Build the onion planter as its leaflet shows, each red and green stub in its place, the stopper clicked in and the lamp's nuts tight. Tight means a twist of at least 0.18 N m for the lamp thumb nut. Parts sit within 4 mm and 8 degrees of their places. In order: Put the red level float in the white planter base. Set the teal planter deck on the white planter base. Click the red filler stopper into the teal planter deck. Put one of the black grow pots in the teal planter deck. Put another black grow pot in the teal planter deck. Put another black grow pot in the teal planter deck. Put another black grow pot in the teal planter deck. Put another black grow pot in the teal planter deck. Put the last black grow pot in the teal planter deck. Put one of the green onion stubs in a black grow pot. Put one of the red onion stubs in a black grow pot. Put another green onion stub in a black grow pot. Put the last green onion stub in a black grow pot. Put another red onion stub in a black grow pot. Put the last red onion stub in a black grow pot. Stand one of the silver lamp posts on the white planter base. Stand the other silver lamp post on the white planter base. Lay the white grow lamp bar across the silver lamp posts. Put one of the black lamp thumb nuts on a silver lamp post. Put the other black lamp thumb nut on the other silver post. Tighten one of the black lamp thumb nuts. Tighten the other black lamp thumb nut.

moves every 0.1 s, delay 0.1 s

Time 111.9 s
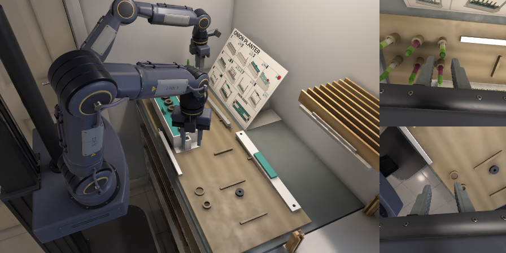C543 R499661407500600500599500486038e451569355 L508675539500600500538500408029e436599513

hold
hold
hold
R499500501
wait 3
L498506499
L498514500499500500500
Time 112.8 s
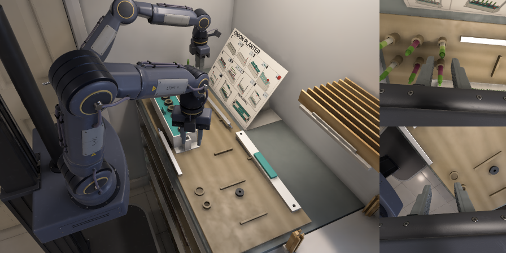C543 R500661407500600500599500486038e452569355 L508675539500600500538500408029e436599513

L498520500
L499521500
L499521499
L499520499
L499515499
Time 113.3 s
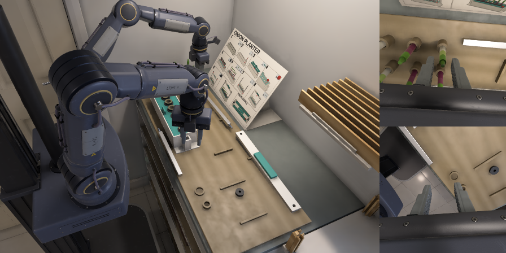C543 R500661407500600500599500486038e452569355 L508685539500600499538500408029e437602515

L499510499
L499507500
L499505500
L499503500
hold
